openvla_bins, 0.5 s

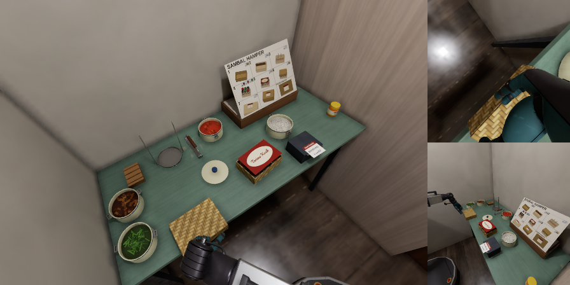R 5 350 683, 50 -10 86, -59 69 42, 62, tips 15 9 122, 24 86 123, 6 86 123, -9 31 78, -19 32 71. Base. Camera 847, -11 -62 -77

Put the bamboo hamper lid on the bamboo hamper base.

128 144 134 143 106 60 170 128 128 128 128 128 128 128 128 128 128 128 128 128 128 128 128 128 128
